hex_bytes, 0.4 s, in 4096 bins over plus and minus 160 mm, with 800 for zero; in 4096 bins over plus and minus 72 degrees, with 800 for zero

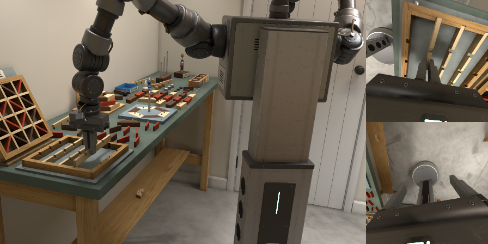R 421 202 1657, 0 100 0, 100 0 8, 110. L -266 453 1092, 1 100 3, -96 0 28, 7. Base. Camera 505, 1 30 95, 100 -5 0

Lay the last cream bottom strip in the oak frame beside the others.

80080080080080080000080C7E68357FB80F803FFF800800800
